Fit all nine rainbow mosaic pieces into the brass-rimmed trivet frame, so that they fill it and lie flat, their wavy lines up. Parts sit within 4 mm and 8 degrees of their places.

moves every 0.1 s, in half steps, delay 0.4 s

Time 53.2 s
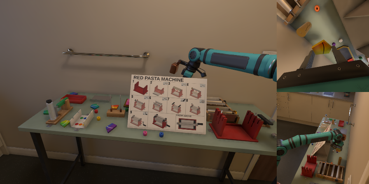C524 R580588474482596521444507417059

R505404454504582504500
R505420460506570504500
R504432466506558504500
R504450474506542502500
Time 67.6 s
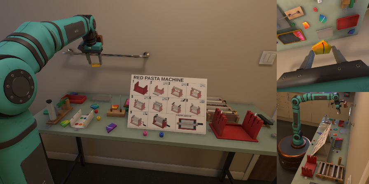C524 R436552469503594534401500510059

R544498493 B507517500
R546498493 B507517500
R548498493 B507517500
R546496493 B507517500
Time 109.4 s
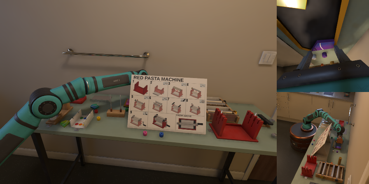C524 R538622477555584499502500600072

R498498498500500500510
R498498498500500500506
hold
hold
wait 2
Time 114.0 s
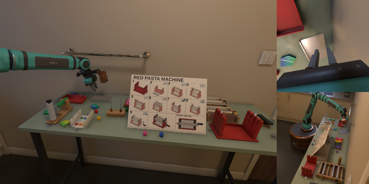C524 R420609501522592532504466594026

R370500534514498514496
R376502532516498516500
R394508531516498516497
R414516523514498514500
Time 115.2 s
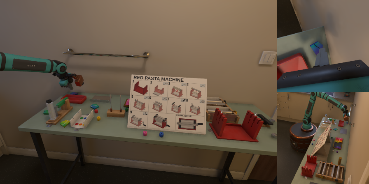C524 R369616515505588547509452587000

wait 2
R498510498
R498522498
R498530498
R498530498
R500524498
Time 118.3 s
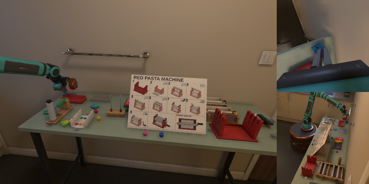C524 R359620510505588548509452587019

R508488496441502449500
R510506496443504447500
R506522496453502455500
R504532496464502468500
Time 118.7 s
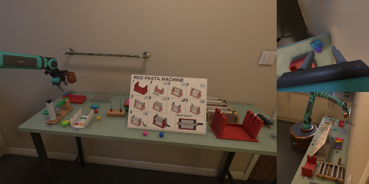C524 R359611510514592536504463593058

R502534498478502480500
R500530498
R500516496496500496500
R500508496
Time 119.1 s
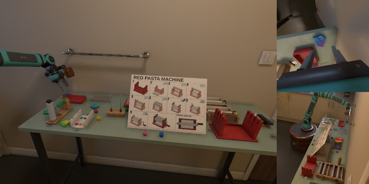C524 R361612510540592507500492600058

hold
hold
hold
hold
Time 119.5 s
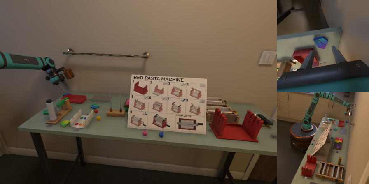C524 R361617509545589500500500600058

hold
hold
R498496498
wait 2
R500508498
R500520500
R502528500
R502528500500498500500
R500522498
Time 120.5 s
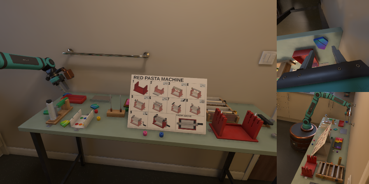C524 R361617510545589500500500600058

R500518498
R498510498
hold
hold
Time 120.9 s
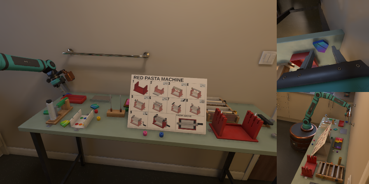C524 R361622510545589500500500600058

hold
R500496498500500500496
hold
R500496498500500500496
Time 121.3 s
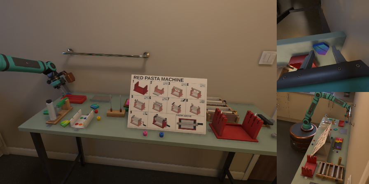C524 R361624510545589501499500600058

hold
R498496498500500500496
hold
R498498498500500500496
hold
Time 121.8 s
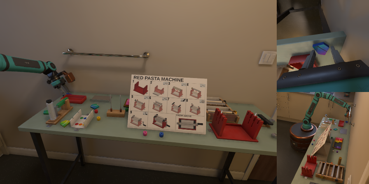C524 R361624510545589500499500600051

hold
hold
R500486498500500500496
R502472496502500500500
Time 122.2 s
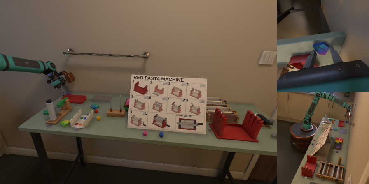C524 R361624510545589500499500600045

R508444494510498504500
R520422492520496508500
R540406487536492516500
R558400483548490523500
R582410475550490525500
R600426469542492523500
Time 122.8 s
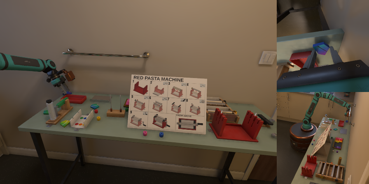C524 R362619510544590503499498600045

R614452466530496520500
R624470464518500516500
R629484462508502512500
R631492462502504510500
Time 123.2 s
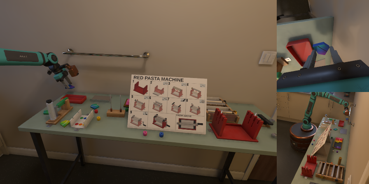C524 R372604507532591527495473596045

R633498462500506506500
R634498464498506504500
R634500466498506502500
R634502468496506500500
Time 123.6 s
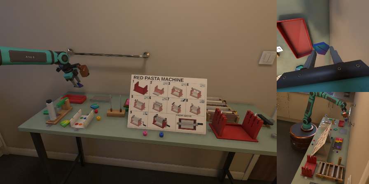C524 R393600501523590536498463593045

R634502468496508498500
R634504468496508496500
R634504468496508496500
R634504468496508496500
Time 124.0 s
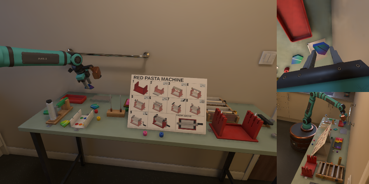C524 R415600496521591535502464593045

R634504468496508494500
R634504468
R634504468496506494500
R636504468496508494500
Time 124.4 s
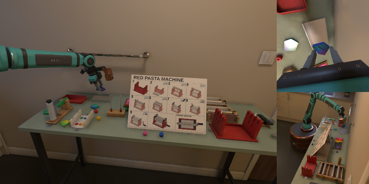C524 R438601491523592531505466594045

R634506468494510494500
R634506470494508492500
R634508468492508492500
R634510468488508492500
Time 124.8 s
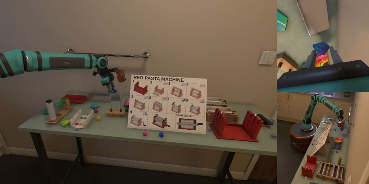C524 R460603485527592529508468595045

R634512466486510492500
R632514466482510490500
R632520466478510490500
R628524466474512488500
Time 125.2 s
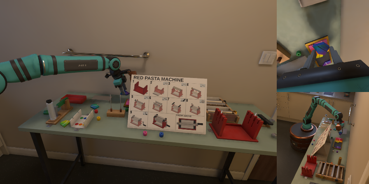C524 R483604480531592523511472595045

R622532466470512488500
R610536469470512488500
R590538473474510490500
R568540479480508492500
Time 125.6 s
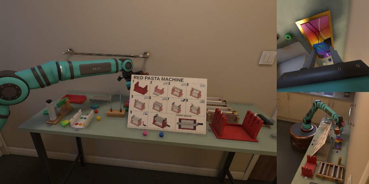C524 R505607475537592512516481597045

R542534485486504494500
R522526490
R508512496
hold
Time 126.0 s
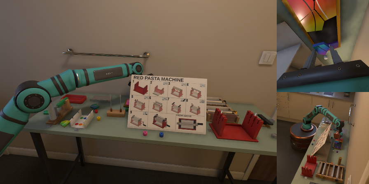C524 R523614470542591495521496598045

R500500498
hold
hold
hold
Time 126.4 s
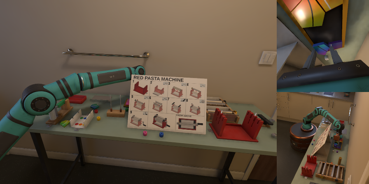C524 R527618469544589490522500598045

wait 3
R498500498
R498504498
R498508498
R498508498
R498508498
R498508496
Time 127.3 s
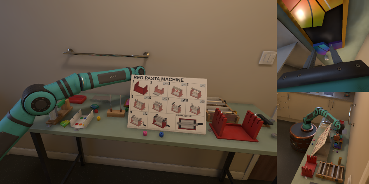C524 R527619469544589490522500598045

R500506496
R502502494
R502500494
hold
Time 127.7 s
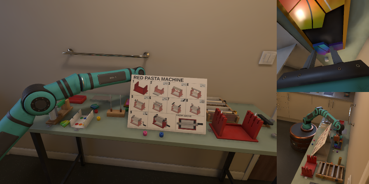C524 R527621469544589490522500598045

hold
hold
R500496498500500500510
R500496498500500500505
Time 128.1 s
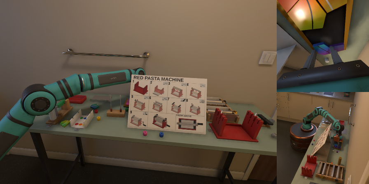C524 R527622469544589490522500598045

hold
hold
hold
hold
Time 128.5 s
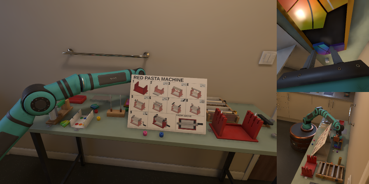C524 R527622469544589490522500598055

R496486498
R490472500502498500500
R472448502504494502500
R448432503506490504500
R418426507510482506500
R392428509512478508500
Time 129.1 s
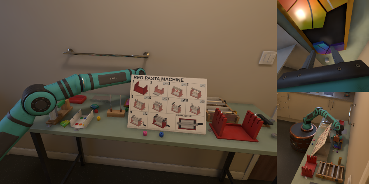C524 R527621469544589490522500598050

R374438504514474508500
R366448500512472508500
R360458492512472508500
R358464484510474508500
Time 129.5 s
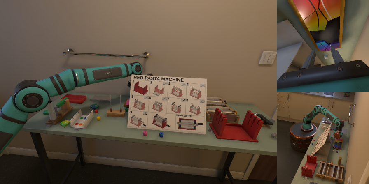C524 R519612470542591496516497599050

R358470476510474506500
R358476470508476506500
R360480464506476504500
R361484458506478504500
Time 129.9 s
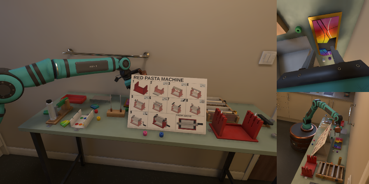C524 R497604470538592509500491600050

R363486450504482504500
R365488444504484504500
R367490438502484504500
R369492434502486504500
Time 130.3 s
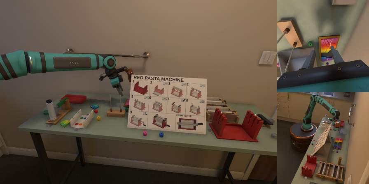C524 R473600466534593517487486598050

R371494430500486504500
R375496426498488504500
R377498422496488504500
R377500418494490506500
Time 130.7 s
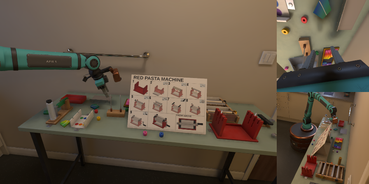C524 R451599457530593522477484596050

R379506416492490508500
R385512412488490510500
R395524407484488514500
R407536401478486518500
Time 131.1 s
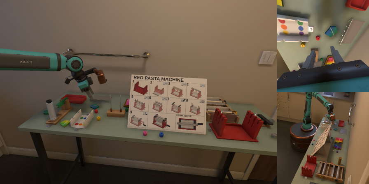C524 R431599446527593524471485594050

R425552401474486526500
R443564407470486530500
R463570424472488528500
R477566442478490522500
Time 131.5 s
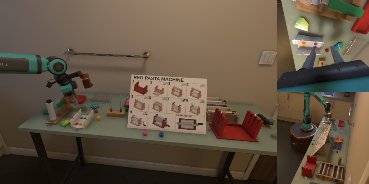C524 R412601431521596519466489593050

R486550464486494514500
R494536480492496508500
R496520490
hold
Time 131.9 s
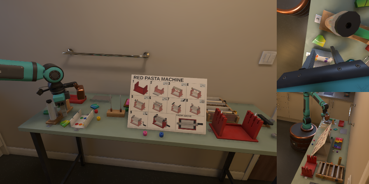C524 R403612417505600505459498591050

hold
hold
hold
R500496498500500500521
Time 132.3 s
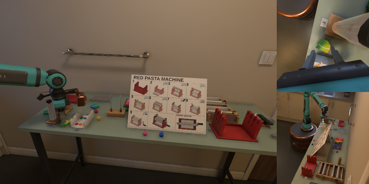C524 R401618414500600500457500590050

hold
hold
hold
hold
hold
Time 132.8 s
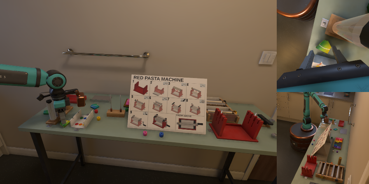C524 R401618414500600500457500590070

R498510500
R498522500500502500500
R496530500
R496528500
R498524500502502500500
R498518498
R500512498
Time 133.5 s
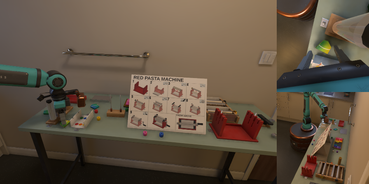C524 R401620414500600500457500590071

hold
hold
hold
hold
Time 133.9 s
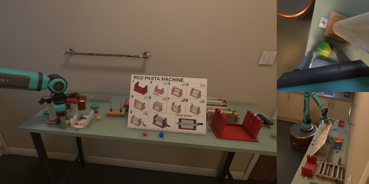C524 R401625414500600500458500591071

R498498498500500500496
hold
R498498498500500500496
hold
R498496498500500500496
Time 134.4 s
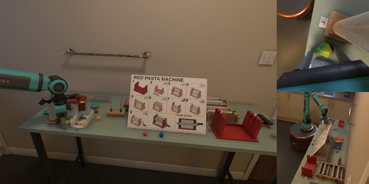C524 R401626414500600500459500591071

hold
R500496498500500500496
hold
hold
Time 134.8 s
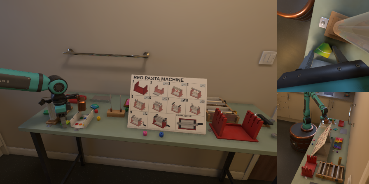C524 R401626414500600500459500591063

hold
R498486498
R500472498
R500442500504496496500
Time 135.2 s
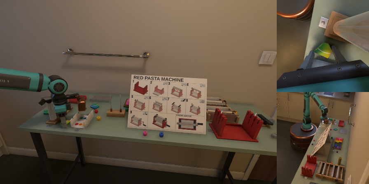C524 R401625414500600500459500591059

R504418500506490494500
R514392502510478488500
R530384502514464482500
R556402501512446478500
R580432495510430474500
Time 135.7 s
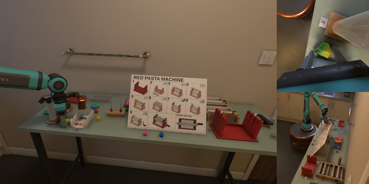C524 R401622415500600500458500591059

R600468491502418472500
R612492489498414472500
R616506488492412474500
R620514490488412480500
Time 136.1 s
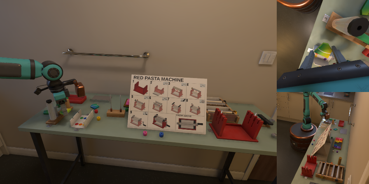C524 R406605415508599508442498582059

R620524490482412486500
R620532492480412490500
R614542492476412498500
R608548493476414504500
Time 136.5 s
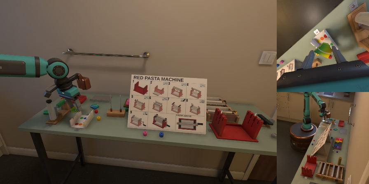C524 R423601414517597514412509546059

R600558495474418512500
R588564497476426518500
R570564497480438518500
R550560497486454514500
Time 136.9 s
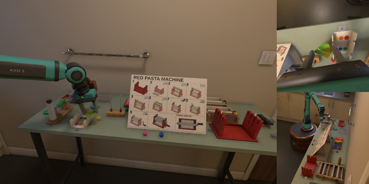C524 R443606413516598513402517496059

R530548496492472510500
R514534498496486504500
R506522498498494502500
R500512498
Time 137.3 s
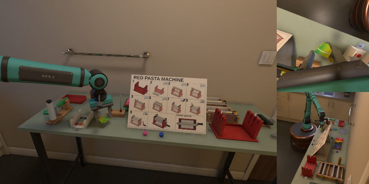C524 R459617412505600504412506452059

R500508498
R498506498
hold
hold
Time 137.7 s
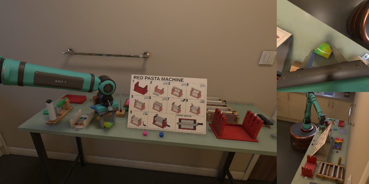C524 R463624412500600500419500441059

hold
R500498498500500500510
hold
hold
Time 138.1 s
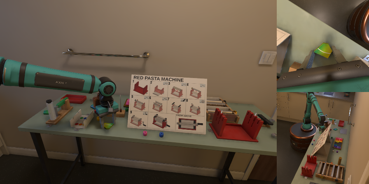C524 R463626412500600500419500441059

hold
hold
hold
R498486498
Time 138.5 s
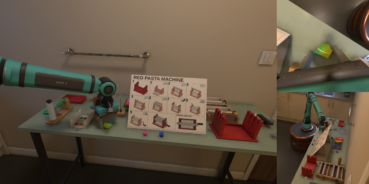C524 R463626412500600500419500441069

R496472496502504498500
R494444488504514494500
R490422480506526490500
R484410468512548482500
R481414462516566478500
R484434466520580478500
R490456476522584480500
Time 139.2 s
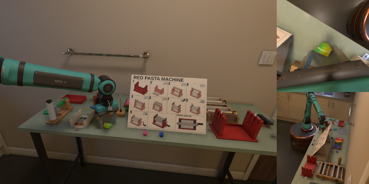C524 R462622412501600500418501443069

R498478490522586484500
R502490498522588486500
R506496504524588488500
R506502508524588490500
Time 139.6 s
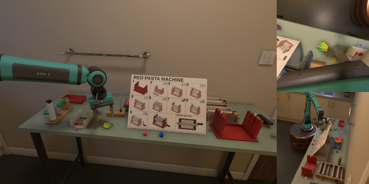C524 R460609407513599506405514473069

R508506510526586490500
R508510512528586490500
R508512512530586490500
R508514512532586490500
